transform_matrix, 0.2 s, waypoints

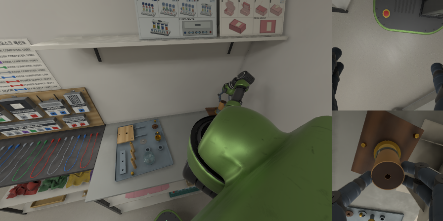R 244 -898 1090, 0 -1 -100, -97 24 0, 38, tips 0 -28 145, 12 28 146, -12 26 146. L 73 219 742, 13 0 -99, -99 0 -13, 126, tips 0 75 145, 12 -74 147, -12 -74 147. Base. Head -47 41. Camera 88 -65 1616, 52 -55 -65, -73 -68 0
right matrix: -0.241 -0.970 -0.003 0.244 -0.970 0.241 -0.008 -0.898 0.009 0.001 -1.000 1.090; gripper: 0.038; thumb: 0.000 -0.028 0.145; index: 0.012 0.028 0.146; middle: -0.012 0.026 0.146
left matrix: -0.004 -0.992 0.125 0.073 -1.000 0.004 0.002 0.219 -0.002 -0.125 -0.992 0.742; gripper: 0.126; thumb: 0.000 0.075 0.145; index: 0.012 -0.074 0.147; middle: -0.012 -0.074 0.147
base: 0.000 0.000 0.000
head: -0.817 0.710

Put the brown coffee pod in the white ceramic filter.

right matrix: -0.241 -0.970 -0.003 0.244 -0.970 0.241 -0.008 -0.898 0.009 0.001 -1.000 1.083; gripper: 0.022; thumb: 0.000 -0.020 0.144; index: 0.012 0.020 0.144; middle: -0.012 0.021 0.145
left matrix: -0.003 -0.992 0.125 0.074 -1.000 0.004 0.000 0.219 -0.001 -0.125 -0.992 0.742
